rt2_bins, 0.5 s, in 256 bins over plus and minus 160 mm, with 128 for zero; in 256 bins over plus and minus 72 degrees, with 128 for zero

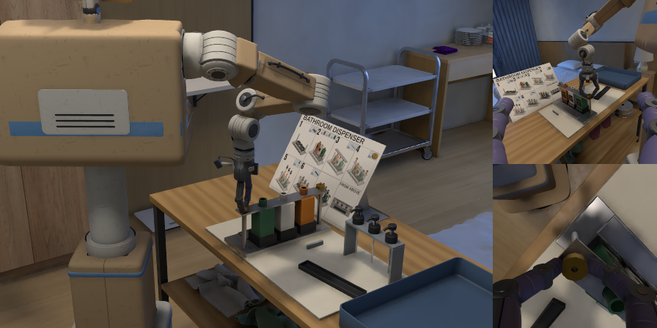R 244 -332 980, 0 0 -100, 96 -28 0, 20, tips 0 -19 146, 0 18 146. L 364 153 1260, -13 -99 -7, -99 14 -7, 126, tips 0 75 146, 0 -74 147. Base. Camera -1429 -368 1784, 93 2 -37, 2 -100 0

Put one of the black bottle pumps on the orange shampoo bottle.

0 128 128 128 128 128 128 190 128 111 133 128 151 136 128 128 128 128 128 128 0 128 128 128 128 128 128 128 128 128
